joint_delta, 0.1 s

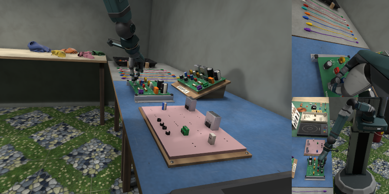R joints 45 59 86 -2 3, 532 -453 869, 2 3 -100, 67 -74 -1, 7, tips 15 31 125, 15 61 126, 7 44 66. Torso joints 725. Base. Camera -245 -305 1044, 91 -25 -33, -23 -97 8

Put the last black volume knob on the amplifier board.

R502497506497505493t501509498i501492498m500500501
